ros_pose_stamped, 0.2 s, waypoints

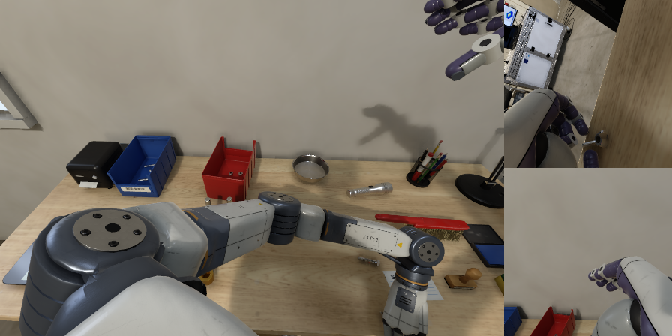R 436 95 599, -22 73 -64, 84 47 26, 96, tips 15 -12 123, 21 106 124, 4 106 125, -13 107 122, -28 104 102. L 444 -97 2, 4 -33 -94, 99 13 0, 9, tips 17 -30 106, 18 -64 108, 6 -43 74, -10 -40 66, -22 -39 60. Base. Camera 109 58 649, 53 52 -68, 70 -71 0
right_pose: {position: {x: 0.4361, y: 0.0951, z: 0.5987}, orientation: {x: -0.412, y: -0.807, z: -0.307, w: 0.290}}
right_gripper: {position: 0.0960}
right_thumb: {thumb_x: 0.0149, thumb_y: -0.0119, thumb_z: 0.1231}
right_index: {index_x: 0.0211, index_y: 0.1056, index_z: 0.1242}
right_middle: {middle_x: 0.0039, middle_y: 0.1062, middle_z: 0.1253}
right_ring: {ring_x: -0.0126, ring_y: 0.1067, ring_z: 0.1216}
right_little: {little_x: -0.0281, little_y: 0.1044, little_z: 0.1022}
left_pose: {position: {x: 0.4441, y: -0.0969, z: 0.0023}, orientation: {x: 0.651, y: 0.741, z: -0.109, w: 0.126}}
left_gripper: {position: 0.0088}
left_thumb: {thumb_x: 0.0171, thumb_y: -0.0299, thumb_z: 0.1063}
left_index: {index_x: 0.0177, index_y: -0.0643, index_z: 0.1077}
left_middle: {middle_x: 0.0063, middle_y: -0.0433, middle_z: 0.0745}
left_ring: {ring_x: -0.0097, ring_y: -0.0396, ring_z: 0.0661}
left_little: {little_x: -0.0217, little_y: -0.0390, little_z: 0.0600}
base: {forward: 0.0000, left: 0.0000, turn_left: 0.000}

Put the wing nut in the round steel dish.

right_pose: {position: {x: 0.4362, y: 0.0952, z: 0.5987}, orientation: {x: -0.412, y: -0.807, z: -0.307, w: 0.290}}
left_pose: {position: {x: 0.4442, y: -0.0967, z: 0.0024}, orientation: {x: 0.651, y: 0.741, z: -0.109, w: 0.126}}
left_gripper: {position: 0.0016}
left_thumb: {thumb_x: 0.0171, thumb_y: -0.0348, thumb_z: 0.1063}
left_index: {index_x: 0.0177, index_y: -0.0597, index_z: 0.1073}
left_middle: {middle_x: 0.0063, middle_y: -0.0433, middle_z: 0.0747}
left_ring: {ring_x: -0.0098, ring_y: -0.0399, ring_z: 0.0656}
left_little: {little_x: -0.0212, little_y: -0.0383, little_z: 0.0595}
